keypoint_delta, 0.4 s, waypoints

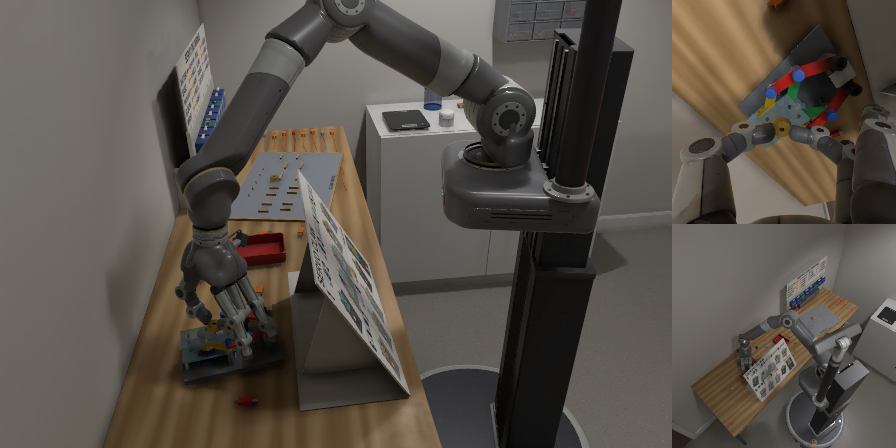R -248 665 806, -8 99 -9, 87 3 -48, 16, tips 0 -23 158, 30 108 170, 0 16 160, -30 95 176. Base. Camera 1611, -2 50 87, 100 4 0

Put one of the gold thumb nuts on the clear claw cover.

R500505501512501492486500506t500508496i500500500m500487493r500500500 B500500500
